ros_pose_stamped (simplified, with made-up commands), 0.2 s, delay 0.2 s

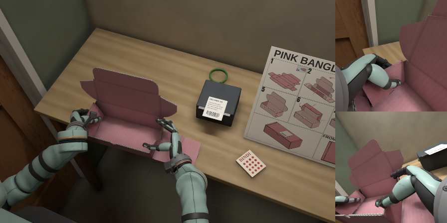R 511 -94 846, 9 98 -19, 99 -7 13, 75, tips 15 -3 104, 17 84 106, 4 87 105. L 515 125 812, 69 -22 -69, -22 -97 9, 23, tips 14 -20 105, 18 -57 106, 4 -54 106. Base. Camera 70 -379 1743, 49 26 -83, 40 -92 -5
right_pose: {position: {x: 0.5106, y: -0.0942, z: 0.8463}, orientation: {x: -0.536, y: -0.556, z: -0.496, w: 0.397}}
right_gripper: {position: 0.0755}
right_thumb: {thumb_x: 0.0153, thumb_y: -0.0026, thumb_z: 0.1042}
right_index: {index_x: 0.0173, index_y: 0.0838, index_z: 0.1059}
right_middle: {middle_x: 0.0043, middle_y: 0.0873, middle_z: 0.1050}
left_pose: {position: {x: 0.5153, y: 0.1245, z: 0.8125}, orientation: {x: 0.914, y: -0.084, z: 0.387, w: 0.085}}
left_gripper: {position: 0.0231}
left_thumb: {thumb_x: 0.0136, thumb_y: -0.0199, thumb_z: 0.1049}
left_index: {index_x: 0.0179, index_y: -0.0573, index_z: 0.1057}
left_middle: {middle_x: 0.0037, middle_y: -0.0539, middle_z: 0.1057}
base: {forward: 0.0000, left: 0.0000, turn_left: 0.000}

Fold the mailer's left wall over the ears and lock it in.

right_pose: {position: {x: 0.5105, y: -0.0933, z: 0.8413}, orientation: {x: -0.537, y: -0.555, z: -0.496, w: 0.398}}
right_gripper: {position: 0.0732}
right_thumb: {thumb_x: 0.0041, thumb_y: -0.0018, thumb_z: 0.1027}
right_index: {index_x: 0.0174, index_y: 0.0868, index_z: 0.1047}
right_middle: {middle_x: -0.0007, middle_y: 0.0847, middle_z: 0.1056}
left_pose: {position: {x: 0.5159, y: 0.1245, z: 0.8123}, orientation: {x: 0.915, y: -0.084, z: 0.386, w: 0.085}}
left_gripper: {position: 0.0207}
left_thumb: {thumb_x: 0.0132, thumb_y: -0.0220, thumb_z: 0.1046}
left_index: {index_x: 0.0179, index_y: -0.0571, index_z: 0.1057}
left_middle: {middle_x: 0.0038, middle_y: -0.0522, middle_z: 0.1050}
base: {forward: 0.0001, left: 0.0001, turn_left: 0.000}
